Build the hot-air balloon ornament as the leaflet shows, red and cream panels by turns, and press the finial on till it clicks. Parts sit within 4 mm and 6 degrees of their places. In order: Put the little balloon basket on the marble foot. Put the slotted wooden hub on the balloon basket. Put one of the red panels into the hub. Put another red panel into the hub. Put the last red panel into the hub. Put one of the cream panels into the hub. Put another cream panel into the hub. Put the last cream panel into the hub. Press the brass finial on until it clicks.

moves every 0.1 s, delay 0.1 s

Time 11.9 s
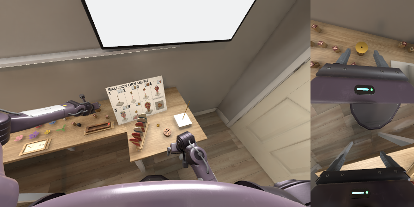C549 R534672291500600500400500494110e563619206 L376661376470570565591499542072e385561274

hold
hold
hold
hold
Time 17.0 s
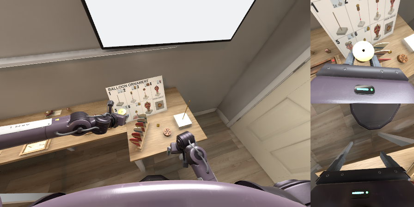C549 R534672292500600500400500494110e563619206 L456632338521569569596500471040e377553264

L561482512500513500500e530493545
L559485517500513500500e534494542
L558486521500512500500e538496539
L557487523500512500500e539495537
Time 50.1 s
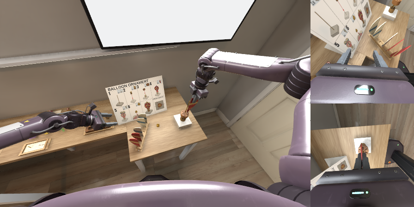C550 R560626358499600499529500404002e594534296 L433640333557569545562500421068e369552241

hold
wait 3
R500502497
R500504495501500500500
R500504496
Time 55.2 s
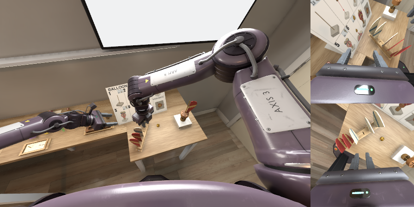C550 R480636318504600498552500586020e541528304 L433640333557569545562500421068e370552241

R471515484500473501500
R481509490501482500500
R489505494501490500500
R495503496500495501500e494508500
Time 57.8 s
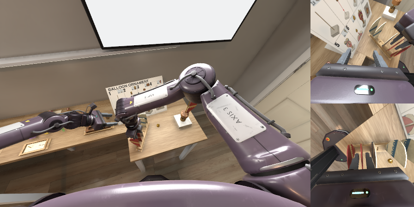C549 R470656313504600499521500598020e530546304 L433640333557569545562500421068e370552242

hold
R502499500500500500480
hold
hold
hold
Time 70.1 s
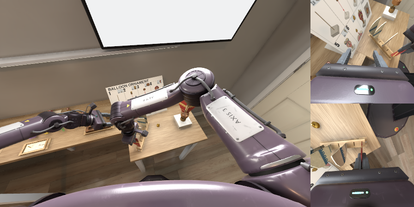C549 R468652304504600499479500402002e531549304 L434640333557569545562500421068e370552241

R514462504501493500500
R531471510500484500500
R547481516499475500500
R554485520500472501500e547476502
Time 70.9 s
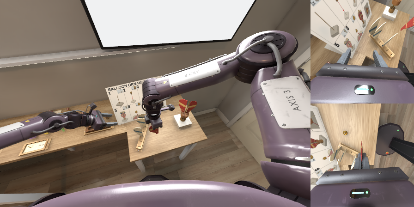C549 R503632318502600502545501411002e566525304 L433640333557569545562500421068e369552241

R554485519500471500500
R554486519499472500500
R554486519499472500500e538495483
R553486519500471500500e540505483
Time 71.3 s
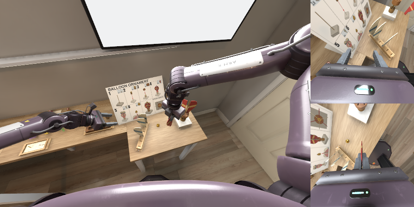C549 R527625327500600501579500438002e585520296 L433640334557569545562500421068e369552242

R552486519500471500500e536507483
R548489519500474500500e528509486
R541494521500479499500e517507491
R529503524500487499500
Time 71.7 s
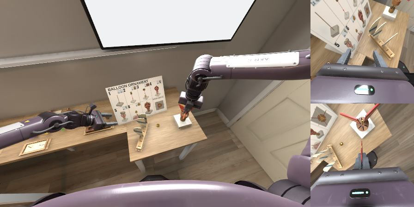C549 R547621337500600501596500473002e598523289 L433640334557569545562500421068e369552242

R516510526
R508510520501498500500e494512510
R504506512501499500500e498512507
R503503505
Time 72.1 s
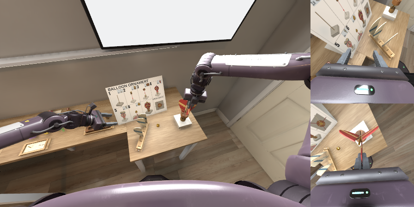C550 R552625345500600501598500478002e597526291 L433640333557569545562500421068e369552241

R502502502
hold
hold
hold
hold
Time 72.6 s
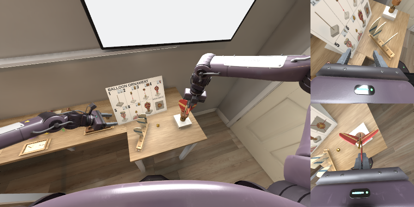C550 R552626347500600501597500478002e596528293 L433640333557569545562500421068e369552241

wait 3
R498502499
R496505500
R497505500
R500504499
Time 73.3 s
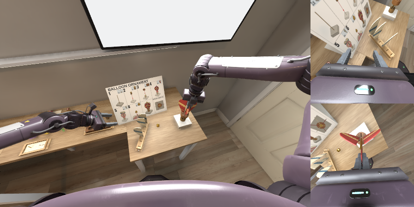C550 R551628347500600501597500478002e595529294 L433640333557569545562500421068e369552241

R501503499
R501504498
R501504499
R501504499
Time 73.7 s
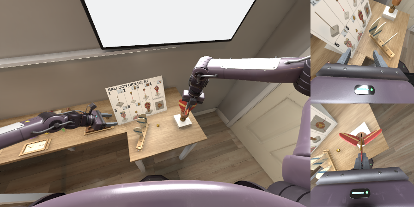C549 R551629347500600501597500478002e595529294 L433640333557569545562500421068e369552241

hold
hold
hold
R501504499
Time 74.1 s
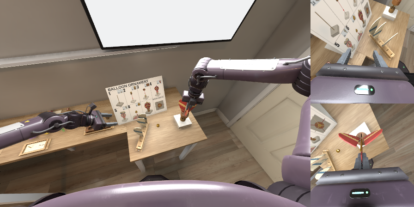C550 R551630347500600501597500478002e595530294 L433640333557569545562500421068e369552241

R501508499
R501508499
R501506499500500500515e497508504
Re498507503
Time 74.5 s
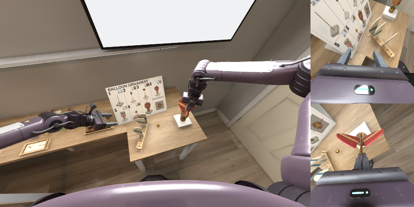C550 R551633347500600501597500478002e595532295 L433640333557569545562500421068e369552241

hold
hold
hold
hold
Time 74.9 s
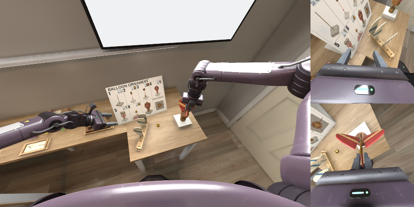C549 R551633347500600501597500478017e595533295 L433640333557569545562500421068e369552241

hold
hold
R500487498
R499473497500500500503
R496461497500498500500
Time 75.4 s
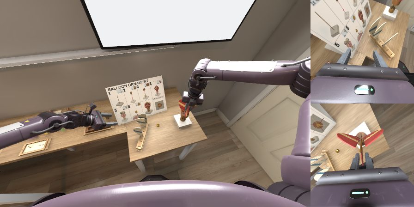C550 R551628347500600501597500478017e596530293 L433640333557569545562500421068e369552241

R489459496500493500500
R470477498499482500500
R453501500499471500500
R444515502499466500500e454500524
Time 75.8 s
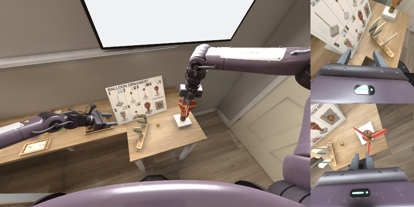C549 R541618346500600500600500497020e592525294 L433640334557569545562500421068e368552242

R444519502499466500500e450502522
R446520500499467500500
R447520500499467500500
R447519501500466500500
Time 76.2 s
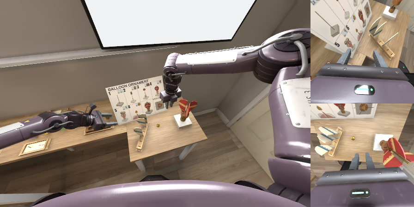C550 R514627347501600498585500553020e567527304 L433640333557569545562500421068e369552241

R447519501500466500500
R447519501500467500500
R448519502500468500500
R455516501500472500500e447524495
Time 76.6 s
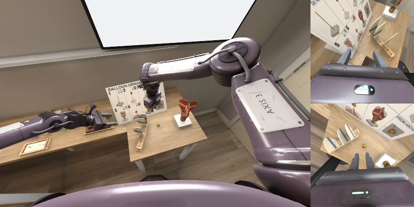C550 R490636348503600498548500588020e541533306 L433640333557569545562500421068e369552241

R464513500500477500500e459527494
R477509500501484500500e471522494
R487505500501491500500e482514496
R494502499501495500500e489510497
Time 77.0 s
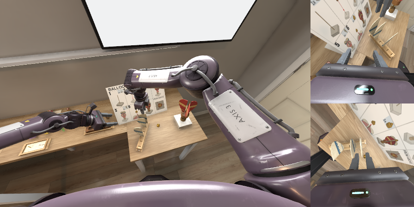C550 R478641349504600499525500597020e531541304 L434640333557569545562500421068e370552241

R497501498500497500500
R499499499
R500499499
hold
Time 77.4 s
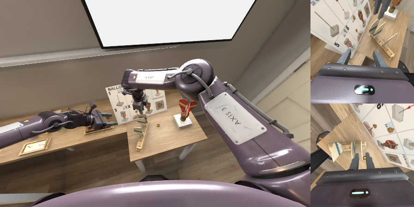C550 R476641349504600499521500598020e527542303 L433639333557569545562500421068e370552241

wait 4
R502499498
hold
hold
R504509497
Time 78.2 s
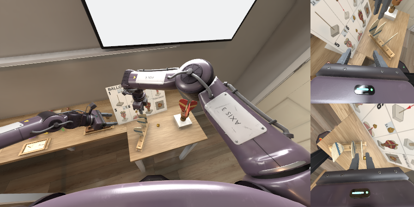C550 R476641349504600499521500598020e527542303 L433639333557569545562500421068e370552241

R505520496e500520503
R504526497e498528501 Le501499505
R503527498e494528497
R502521498e492521496 Le501499505
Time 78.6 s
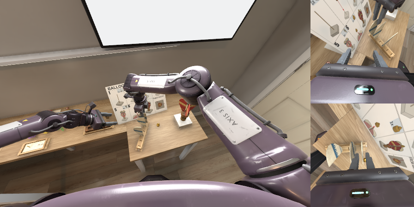C550 R477648348504600499521500598020e528547304 L433638333557569545562500421068e369550241

R502515498e493514496
Re495508497
R501501498
hold
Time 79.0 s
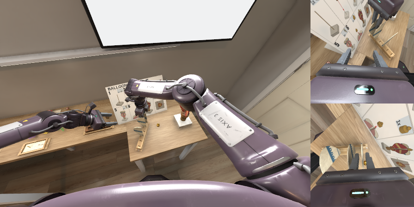C549 R478655348504600499521500598020e527554303 L433639333557569545562500421068e370551241

R502500498500499501480
hold
hold
hold
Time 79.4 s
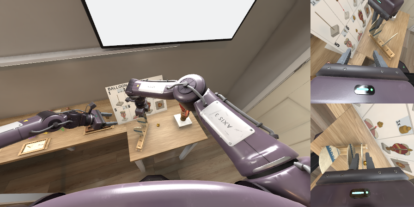C550 R478655348503600499520500598020e527554303 L433639333557569545562500421068e369551241

hold
hold
hold
hold
R501485498
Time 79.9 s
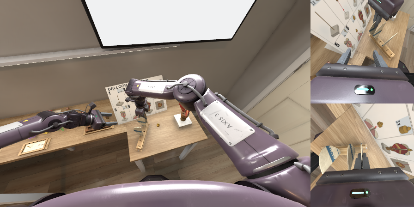C550 R478655348503600499520500598002e527554303 L433639333557569545562500421068e369551241

R502471499500501500500
R509463504500505500500
R519462510500511501500
R534470520500520501500
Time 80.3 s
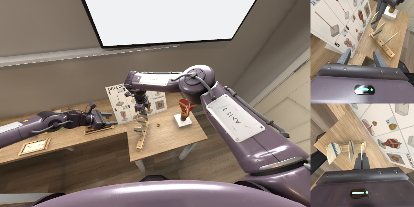C549 R481641351503600500528499596002e534545305 L434639333557569545562500421068e370551241

R546480528500528500500
R551484531500531500500
R553484530500532501500
R555484525501533501500e522496502
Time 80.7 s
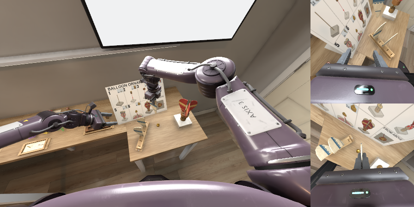C550 R502633364502600498568500574002e545543307 L433639333557569545562500421068e369551241

R557484520501533500500e526494502
R558483515501532500500e528494501
R560484511501532500500e529491499
R561486505500532500500e534491496
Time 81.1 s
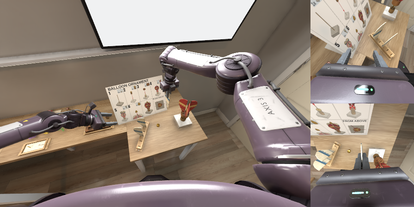C550 R527626372501600499595500532002e560539308 L433639333557569545562500421068e369551241

R561484501500531500500e535488493
R558485499501530500500e533491492
R552489495501527500500e530496492
R532500484500518500500
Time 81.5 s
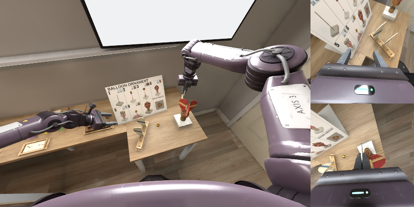C550 R552620373500600500599500486002e577534304 L433639333557569545562500421068e369551241

R511509474500509500500
R500510477500504500500
R497507485
R497504490
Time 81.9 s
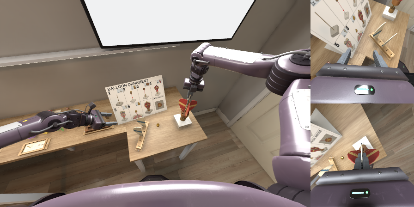C549 R554624364500600500597500477002e587535300 L433639333557569545562500421068e369551241

R499503494
hold
R501500497
hold
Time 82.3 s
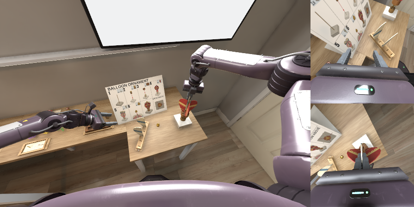C550 R553625363500600500597500477002e588535300 L433639333557569545562500421068e369551241

hold
hold
hold
hold
hold
hold
R500500499
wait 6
R503501498
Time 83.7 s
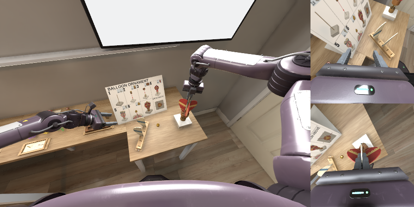C550 R553625363500600500597500477002e588535300 L433639333557569545562500421068e369551241

R506503498
R505504499
R502503499
R501503499
